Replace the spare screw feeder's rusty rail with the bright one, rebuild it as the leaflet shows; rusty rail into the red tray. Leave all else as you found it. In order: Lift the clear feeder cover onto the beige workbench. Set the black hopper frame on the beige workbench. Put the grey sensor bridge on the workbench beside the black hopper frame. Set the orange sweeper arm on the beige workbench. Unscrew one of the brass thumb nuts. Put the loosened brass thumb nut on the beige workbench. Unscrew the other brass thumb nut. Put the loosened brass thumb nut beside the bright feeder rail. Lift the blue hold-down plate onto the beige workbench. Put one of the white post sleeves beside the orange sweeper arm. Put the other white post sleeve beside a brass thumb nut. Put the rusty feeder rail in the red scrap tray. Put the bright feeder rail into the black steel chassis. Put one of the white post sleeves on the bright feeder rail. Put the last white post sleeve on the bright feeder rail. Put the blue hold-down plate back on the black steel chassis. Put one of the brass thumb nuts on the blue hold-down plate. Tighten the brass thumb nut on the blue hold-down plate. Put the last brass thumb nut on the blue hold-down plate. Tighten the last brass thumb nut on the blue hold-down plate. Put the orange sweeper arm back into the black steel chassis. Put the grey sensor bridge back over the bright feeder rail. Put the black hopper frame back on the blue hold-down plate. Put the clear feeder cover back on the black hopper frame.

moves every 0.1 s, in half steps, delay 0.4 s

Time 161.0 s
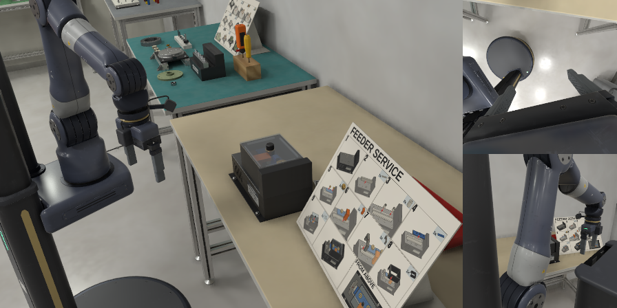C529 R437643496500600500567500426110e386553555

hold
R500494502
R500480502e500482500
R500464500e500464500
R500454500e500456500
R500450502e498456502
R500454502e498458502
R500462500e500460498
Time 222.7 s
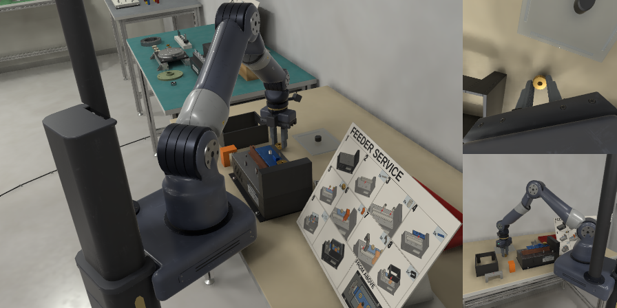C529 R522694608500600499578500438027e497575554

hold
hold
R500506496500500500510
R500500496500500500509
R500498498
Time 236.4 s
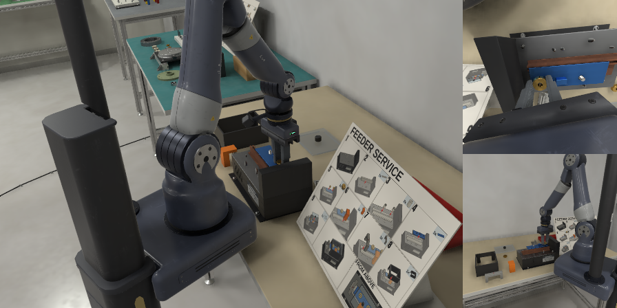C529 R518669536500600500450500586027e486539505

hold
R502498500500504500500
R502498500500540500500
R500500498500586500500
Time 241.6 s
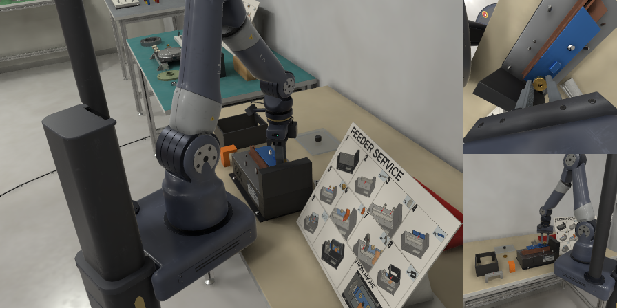C529 R518669536499600500516500599027e486539505

R504500498500494498500
hold
R500500498500500500500
hold
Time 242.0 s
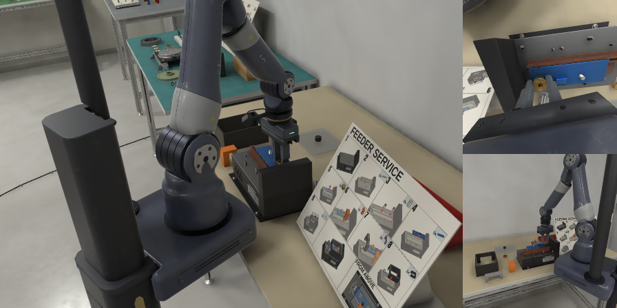C529 R518669536500600500451500587027e486539505

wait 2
R500500498500502500510
R502500498500502500508
hold
R502498500500500498500
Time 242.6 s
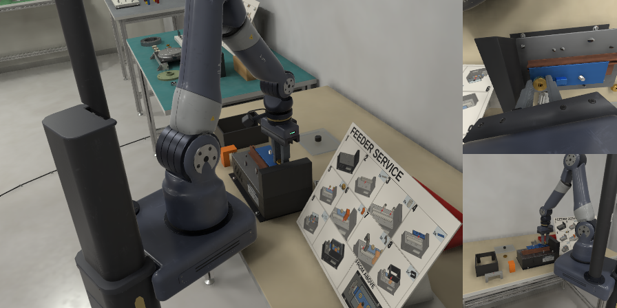C529 R518669536500600500450500586027e486539505

R502498500
R500500498500530500500
R500500498500578500500
R500500498500610500500
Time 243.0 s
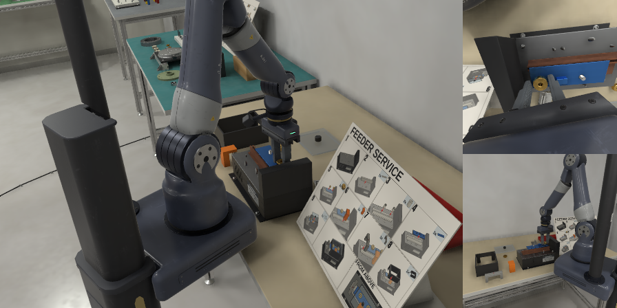C529 R518669535500600500450500587035e486539505

R500500500502616500500
R500500500502618500500
R500498498500616500500
R500498498500618500500
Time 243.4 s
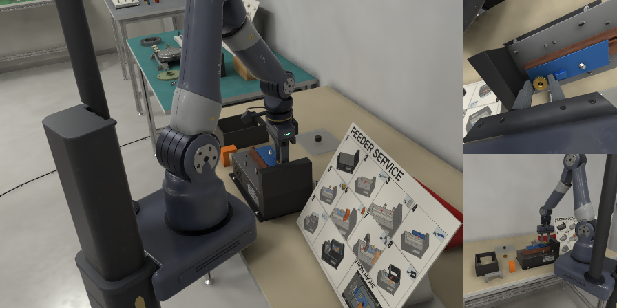C529 R518669535500600500487500599035e486539505

R500500500500618500500
R500500500500618500500
R500500500500614500500
R500500498502618500500
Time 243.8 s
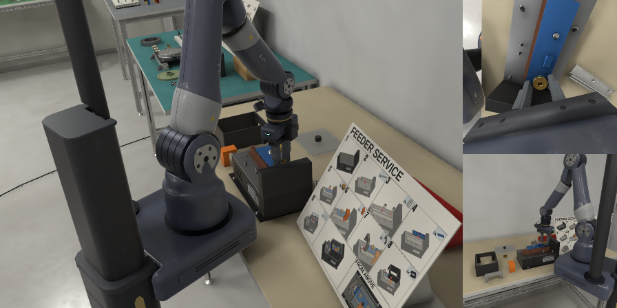C529 R518669535500600500568500573035e486539505

R500500498502620500500
R500498498500616502500
R500498500500616502500
R500500500500616500500
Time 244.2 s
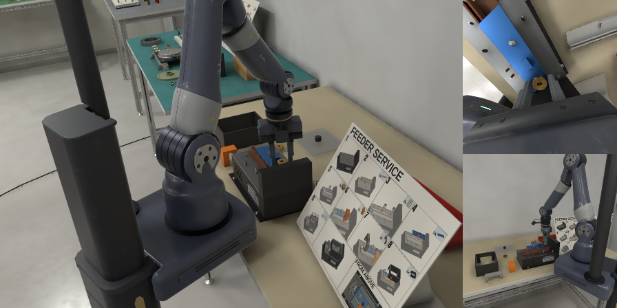C529 R518669536501600500600499491035e486539505

R500500498500616500500
R500500498500618500500
R500500498500616500500
R500498500502614500500
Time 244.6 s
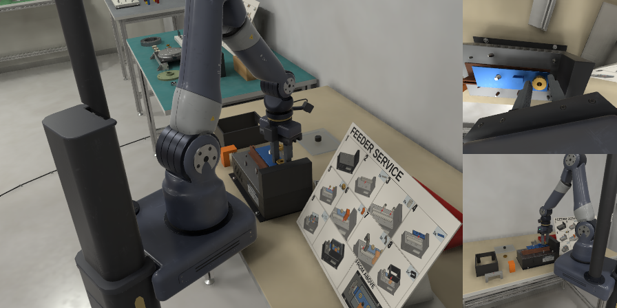C529 R518669536500600500556500417035e486539505

R500498500502616500500
R500500498500620500500
R500500498500614500465
R500500500500586500500
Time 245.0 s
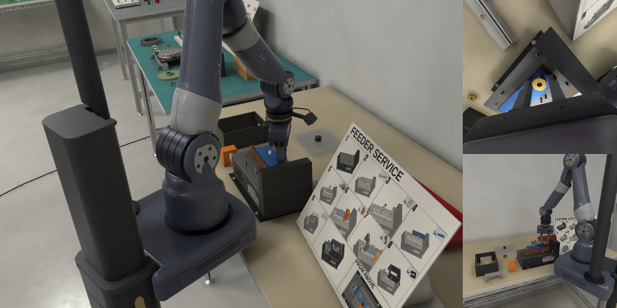C529 R518669536500600500472500404035e486539505

R500500498500536500500
hold
hold
R500500498500470500500
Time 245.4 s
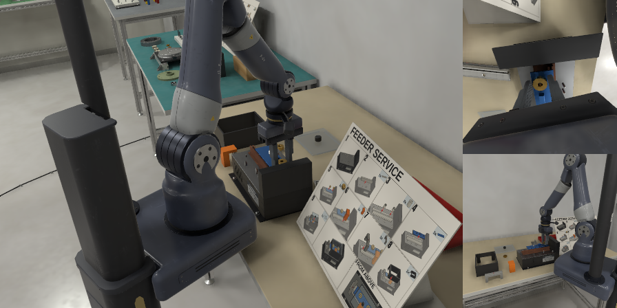C529 R518669536500600500409500459029e486539505

R500500500500422500500
R500500498500392500500
R500500498500384500500
R500500498500382500500
